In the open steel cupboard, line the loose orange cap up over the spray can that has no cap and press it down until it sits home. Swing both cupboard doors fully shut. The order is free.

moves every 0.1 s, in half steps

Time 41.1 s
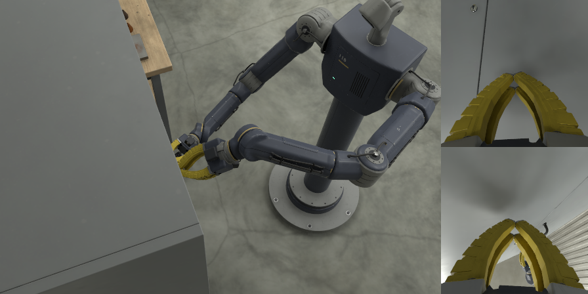C562 R440930463447465423573526438000e529936571 L465816398415551487524517404000e599807399

R486500493502500501500 L479500491496502501500
R489500497 L484500494496502499500
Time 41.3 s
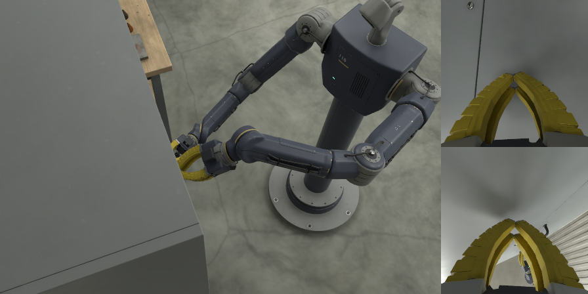C562 R438930462447465423573527438000e528935570 L463816397415551487523515404000e597807400

R504500509 L507500496
R524502523502500500540 L532500498498500500540
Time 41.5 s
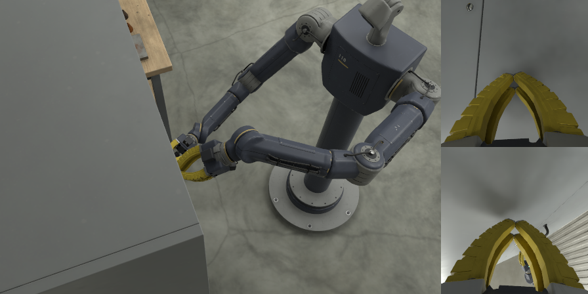C562 R440930464447466422573527438000e528935571 L464816397415551487523514404000e597807400

R542500535500500500540 L555498496500500502540
R548500542500500500540 L564500500500500500540
